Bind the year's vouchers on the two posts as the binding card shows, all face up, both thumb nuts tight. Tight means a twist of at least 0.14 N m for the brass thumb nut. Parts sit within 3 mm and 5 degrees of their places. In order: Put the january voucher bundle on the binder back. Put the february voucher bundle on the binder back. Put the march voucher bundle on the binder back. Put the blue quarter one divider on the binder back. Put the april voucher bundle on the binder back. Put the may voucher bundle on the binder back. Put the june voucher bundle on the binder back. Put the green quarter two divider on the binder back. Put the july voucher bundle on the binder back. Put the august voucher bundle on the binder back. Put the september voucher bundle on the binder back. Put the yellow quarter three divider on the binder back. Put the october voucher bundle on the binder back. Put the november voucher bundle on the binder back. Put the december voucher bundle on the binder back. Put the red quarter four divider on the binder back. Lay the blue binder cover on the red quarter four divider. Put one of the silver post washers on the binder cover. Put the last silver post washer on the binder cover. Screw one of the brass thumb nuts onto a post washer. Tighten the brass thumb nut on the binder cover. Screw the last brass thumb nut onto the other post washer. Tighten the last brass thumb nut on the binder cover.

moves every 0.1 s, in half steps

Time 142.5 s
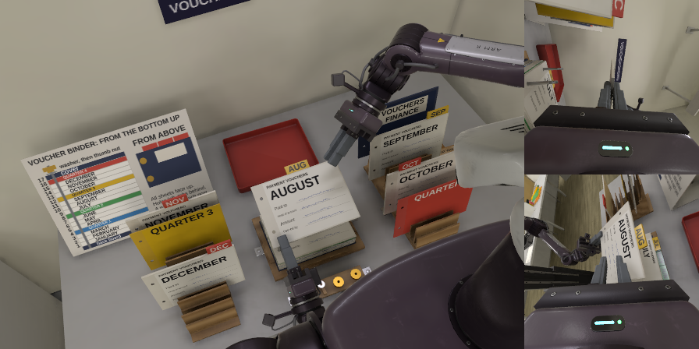C555 R519684383443565450474544586016e617617370 L493708354468472590510404474005e481687236

R432590466554492501500 L528574536459502483500
R430590464554492503500 L526570530463500486500
R434588466548492501500 L519560521473500490500
R436584468542494501500 L511548511484500493500
R444576474528496500500 L502530504
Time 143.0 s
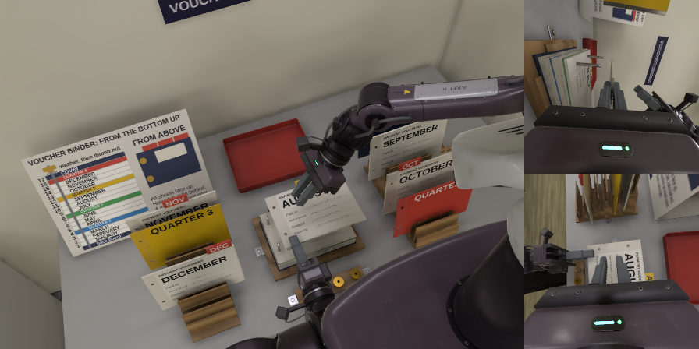C555 R501708375445581478467503594016e609625371 L499724361467500594501400500005e486689239

R453564479514498499500 L500516498
R469544486
R481526489 L500500498
R494512494
R498504496
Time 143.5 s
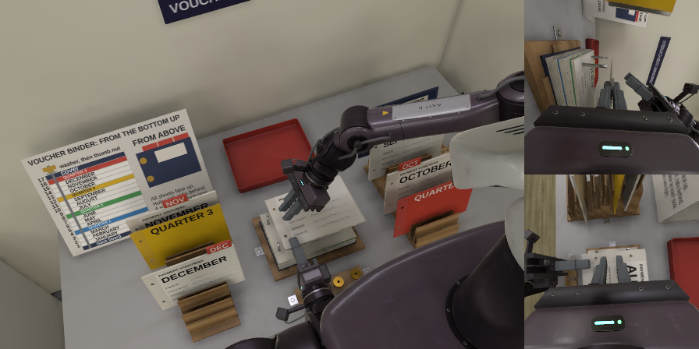C555 R494717373446582481467500594016e600631371 L499726361467500594500400500005e487689240

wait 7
R502500500
hold
hold
R502498498
hold
hold
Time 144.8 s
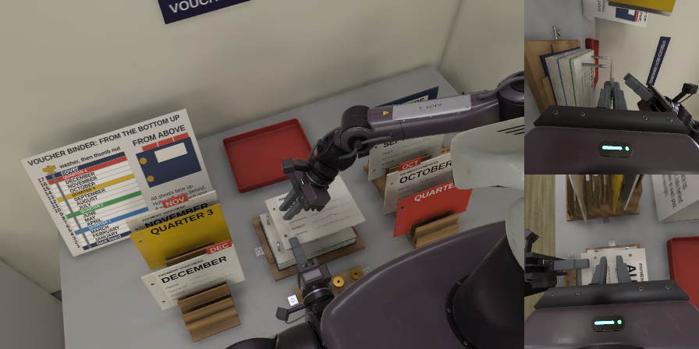C555 R494717373446582481467500594016e600631371 L499726361467500594500400500005e487689240

L494500494
L485502491
L479504487
L477506487
L483508491502500498500
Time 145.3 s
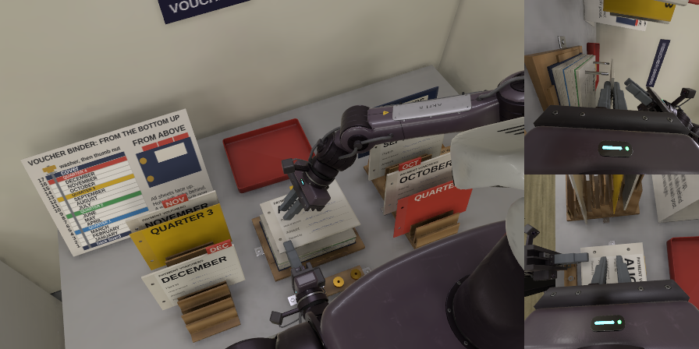C555 R494717373446582481467500594016e600631371 L495727359467500594500400500005e484688238

L494510494
L500512498500500502500
L500516500498500506500
L500518498499500508500
L500516498499500508500
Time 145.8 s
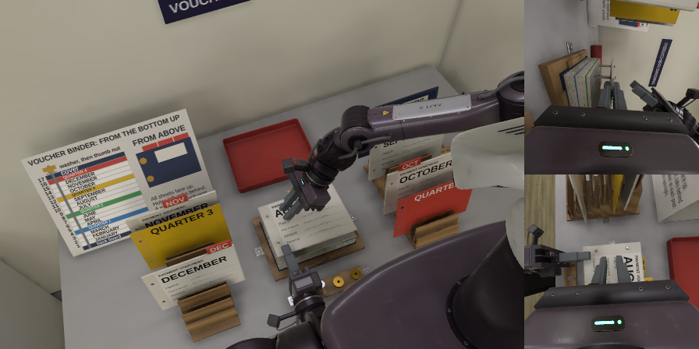C555 R494717373446582481467500594016e600631371 L494731358467500594504400501005e485689239

L500508498498500504500
hold
hold
R497494490497504508509 L502498498502500500525
R495488480491510519500
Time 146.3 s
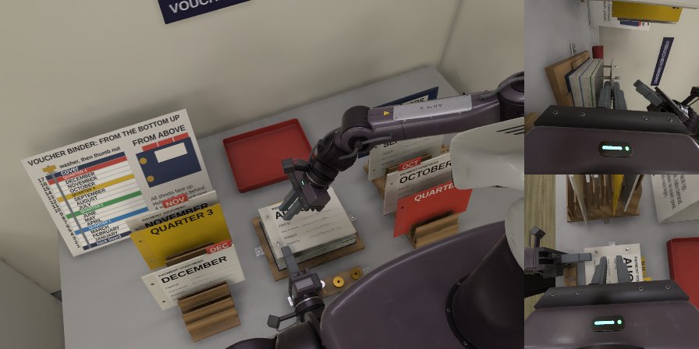C555 R494716372444580481468500595016e602632371 L494733358467500594506400502005e485689240

R494480466482518533500
R491468460475526546500
R497458460471532552500
R504452464470532556500
R510448471470532558500 L501500492
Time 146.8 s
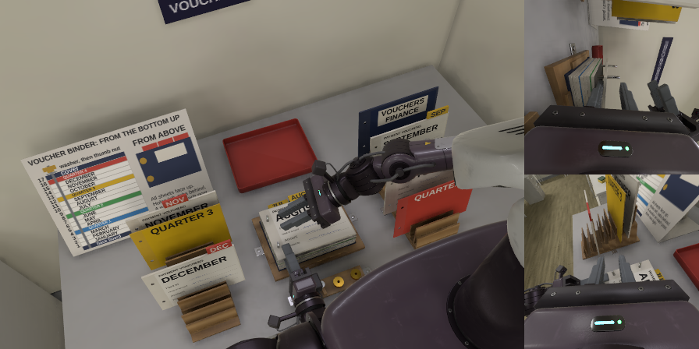C555 R493707363413546484489514598025e623646361 L494733358467499594506400501030e486689240

R519444479468534558500 L505500482
R529442484468534558500 L510494467
R539446489470532558500 L515486457500502502500
R548452493470532558500e526548438 L518468465501508508500
R552460495470534558500 L519450481501518516486
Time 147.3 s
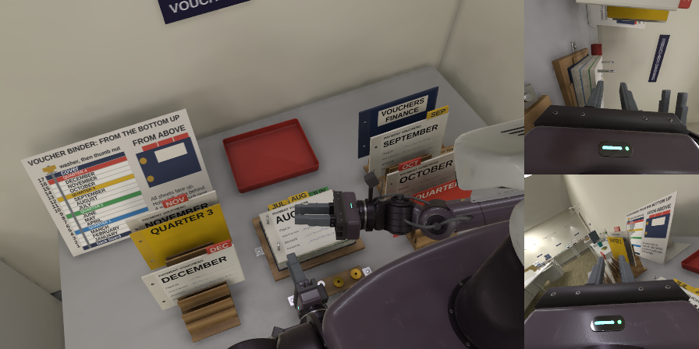C555 R502693360401493508504541591025e636659344 L497729351469499595508400501030e483686234

R556472496470534558500 L518436501504532528500
R562482498470534558500 L523432517506544538500
R568492498468534558500 L530434528507550544500
R578502497468534558500 L536438536507552546500
R588510494470534558500 L547446549507552548500
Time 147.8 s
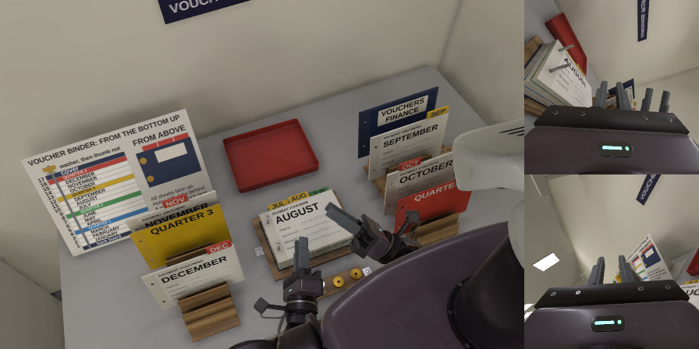C555 R520689360425452546501568573025e634677321 L505712356511491599540409487016e455679237

R594518492470534558500e453558363 L558454564507552548500
R594528490470532556500e444546339 L561460572505552546500
R591536488473530552500e435528334 L561462576505552546500
R573532489480524537500e439510368 L561466574505552548500
R548524491486516525500e454498413 L557472573505554548500
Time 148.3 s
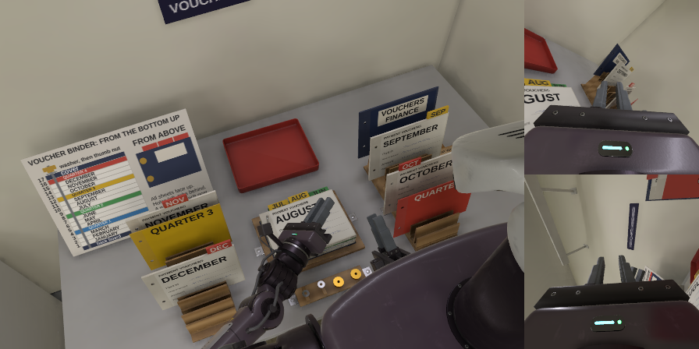C555 R544696358467441574484581557025e620686283 L521701375558500582562434457016e439673261

R524512496e471496456 L553474573505554548500
Re489498485 L551474571503552548500
R504500500 L547474569503552548500
L542476565505552548500
L536478564505552548500
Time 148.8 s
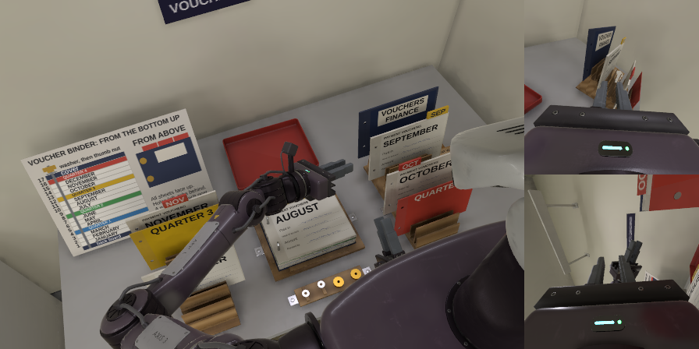C555 R547698358473442577481582555025e617685277 L534695394584529546555465424016e438659297

L532480562503550546500
L532484554503542540500
L531494542504532532500
L526500526503520520500
L517504511501508508500
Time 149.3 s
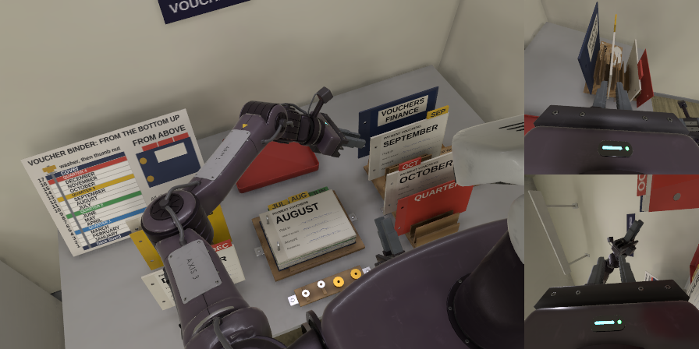C555 R547698358473442577481582555025e617685277 L543693408581555518533483407016e456638325

L508504499
R498498496500500500500 L502500498
hold
hold
hold
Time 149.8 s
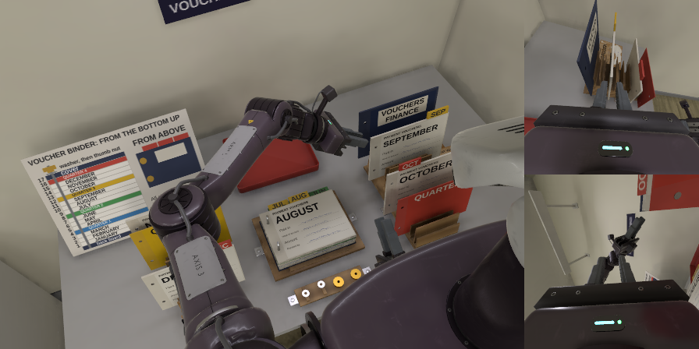C555 R547698357473442577481582554025e617685277 L544694408581556518532483407016e458637326

L510506499
L518512501
L530520504
L539526508500500502500
L536522506
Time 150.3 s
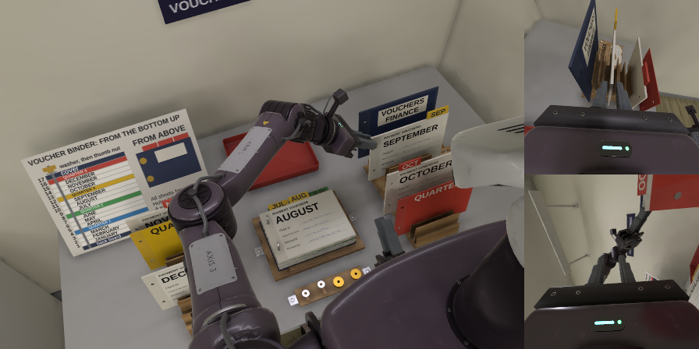C555 R547698357473442577481582554025e617685277 L551699410581557517532483407016e465639328

L522514503500500500485
L510506499
L502500498
hold
hold
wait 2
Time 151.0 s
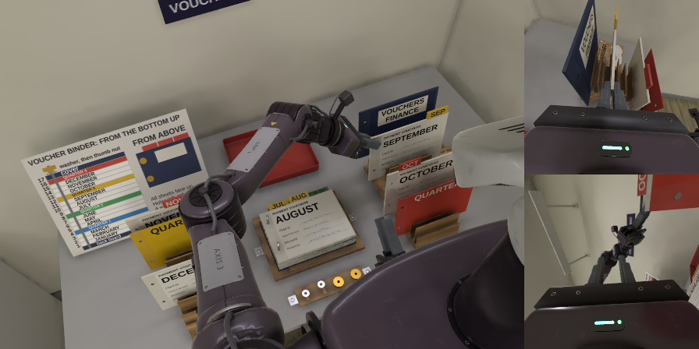C555 R547698357473442577481582554025e617685277 L553700410581557517532483407005e469640329

L496490496
L490478497
L478458497
L459446493
L433438484
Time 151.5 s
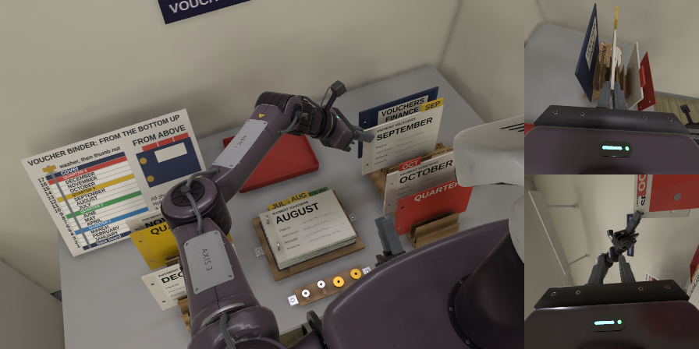C555 R547698357473442577481582554025e617685277 L547691410580557517532483407005e463636328

L408440476
L390456467
L381472460
L379482456
L381488454
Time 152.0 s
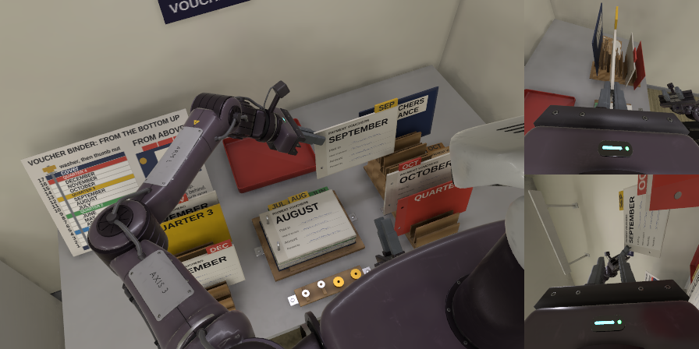C555 R547698357473442577481582555025e617685277 L515682401580557518533483407005e440631316

L389492451496500498500
L405492450488500495500
L438490444471502490500
L472490440457502485500
R502500500 L496490438447500479500
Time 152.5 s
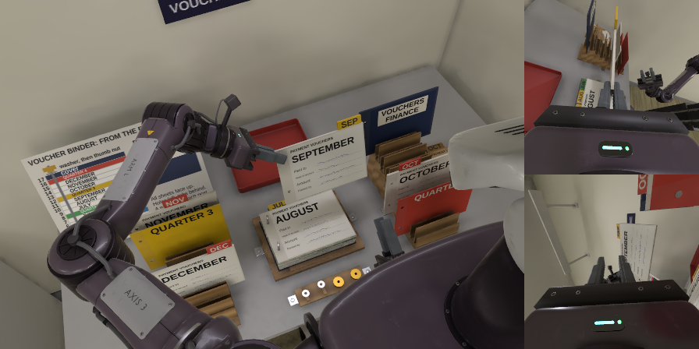C555 R547698357473442577481582555025e617685277 L497680386585552504530458414005e430627307

L506490435442500478500
L508490437443500480500
L506488443447500481500
L505490458461500484500e507496510
L506494474475500492500e502492506
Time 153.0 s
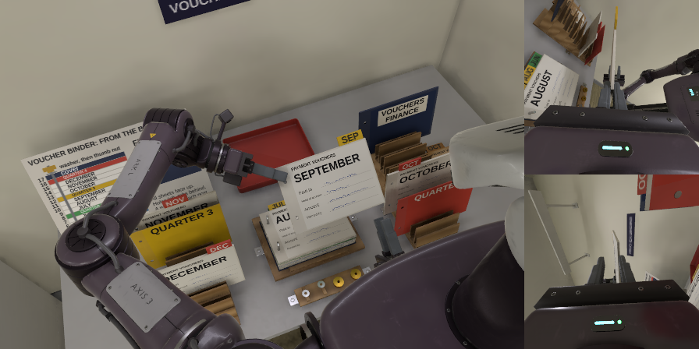C555 R547698357473442577481582555025e617685277 L497678373592535484520421443005e432627309

L505496484488500495500e500494504
Le500496504
hold
hold
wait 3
L506498496
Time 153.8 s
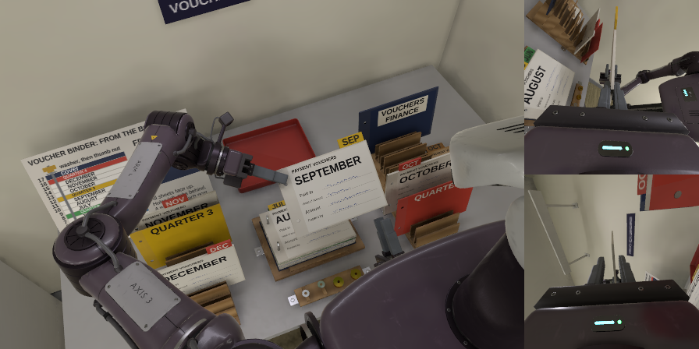C555 R547698357473442577481582554025e617685277 L498678371593533483519419445005e432626308

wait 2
L502498498
hold
R502498500
R500494506
R497488514
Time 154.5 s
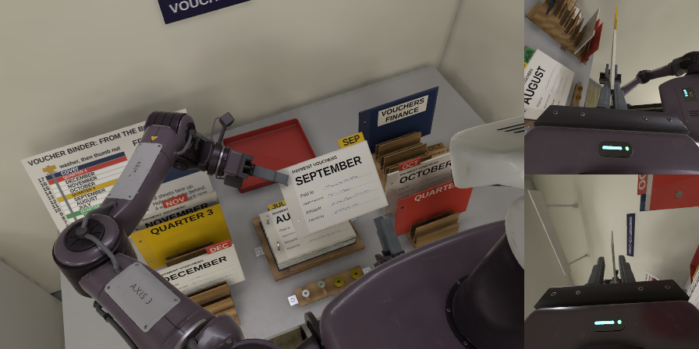C555 R547698358473442577481582554025e617685277 L498678371593533483519419445005e432627308

R494480526e503504510
R490474535e503504514
R492478529e503506518
R495486518500500500475
R499492508
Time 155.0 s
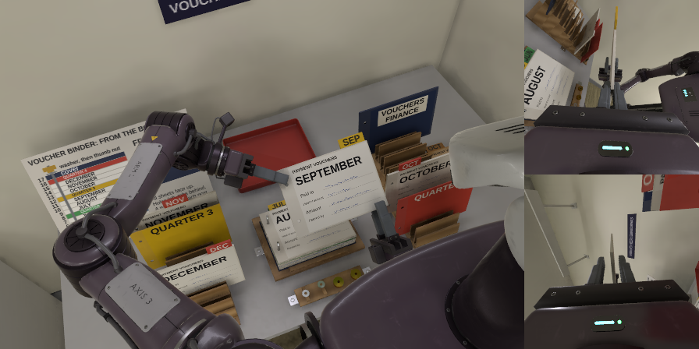C555 R544693366473442577481582555025e618686281 L498678371593533483519419445005e431627308

hold
hold
hold
hold
hold
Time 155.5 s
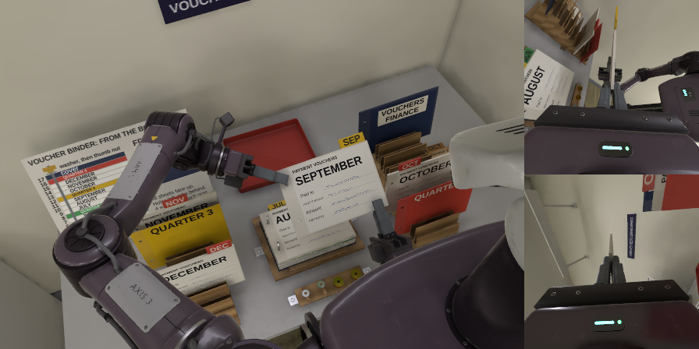C555 R544692366473442577481582554004e618686281 L498678371593533483519418445005e431627308

hold
L502498498500500500515
L502498498500500500511
hold
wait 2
R502498500500500502500
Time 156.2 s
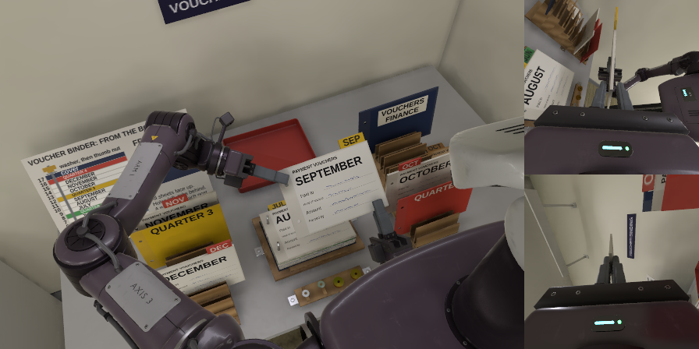C555 R544693366473442577481582554004e618686281 L498678371593533483519418445016e432627308

hold
R502498498 L492496499
L480492501
L466484504502502504500
R502500500 L460480505509504509500
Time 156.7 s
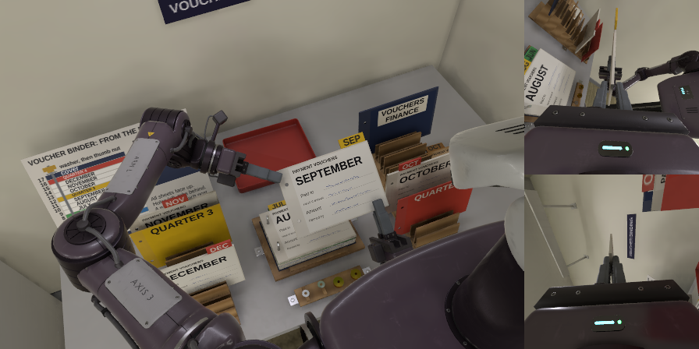C555 R544692366473442577481582554004e618686281 L493676372592534482519419445016e432623310

R500508502494500498500 L466484504519506523500
R494520504488500495500 L480494499530510534500
R489540509475500492500 L492512495539514542500
R485558517465500488500 L495534490541516547500
R483568521459500487500 L495554488543516549500
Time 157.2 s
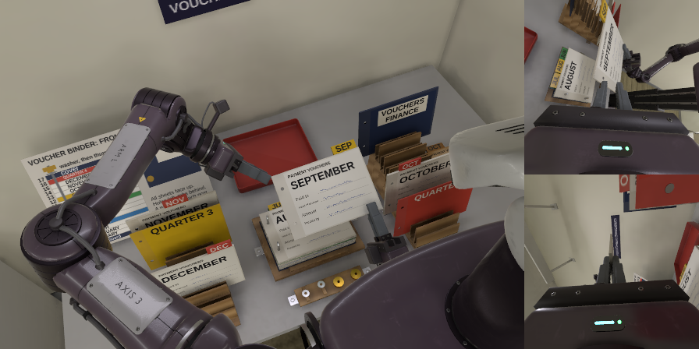C555 R542701369470459586487591539004e620686281 L487678372575566489534448422016e428613305

R481574521455500485500 L497564490543516547500
R481574517457500485500 L497570490541516547500
R483570515463500488500 L495570490539514546500
R489560511473500492500 L497570492532510534500
R494546504484500495500 L498568494521506521500
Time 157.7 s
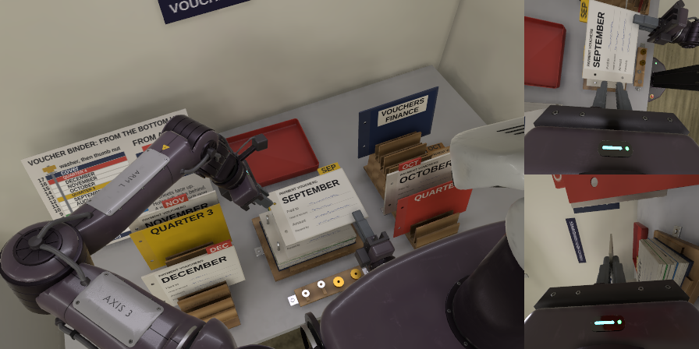C555 R537721374468496594499600504004e620686282 L486697370542590510534495406016e424614298

R498530502492498499500 L498554496509502509500
R502516500 L500536498502502504500
R502506500 L502518500
L504504500
hold
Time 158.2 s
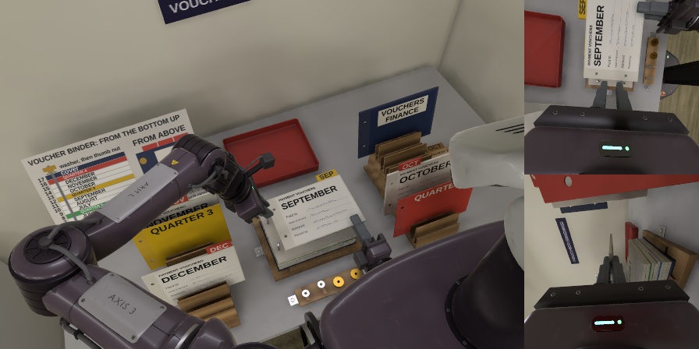C555 R536726374467500594500600500004e619686282 L486706370538591513532500405016e424617299

hold
hold
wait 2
R496500496
R487502491
R479506489500502500500
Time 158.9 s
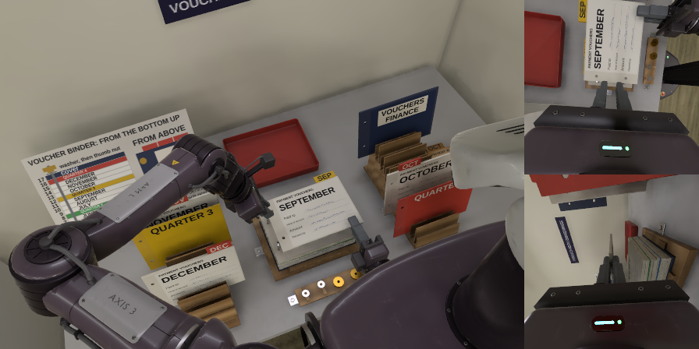C555 R534726373467500594500600500004e617687282 L486706370538591513532500405016e424617299

R477508489
R485508491
R496508494
R500512498500500496500
R502514500503500492500
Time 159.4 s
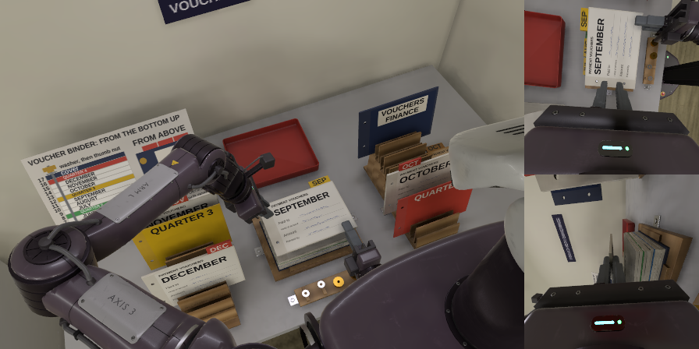C555 R531730372467501595503600500004e613688281 L486706370538591513532500405016e424617299

R502516498505500490500 L502500498
R500514498505500488500
hold
hold
hold
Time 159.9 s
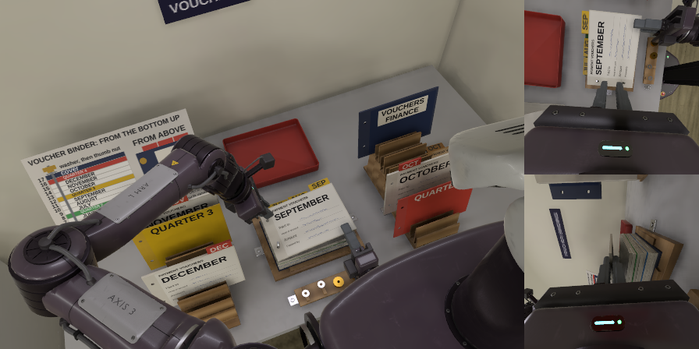C555 R531732372467501595510599503004e611688282 L486706370538591513532500405016e424617299

R502500498500500500521 L514496495501494492509
L528496492505490482500
L547494489508482465500
L561488486511474453500
L565480486515470445500
